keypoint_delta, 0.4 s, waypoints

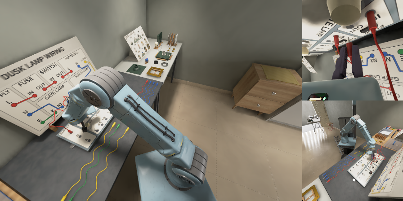R -434 586 382, -37 77 52, -82 0 -58, 11. Base. Camera 677, 0 76 65, 100 0 0

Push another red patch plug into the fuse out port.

R492515504489498495507497507 B500500500
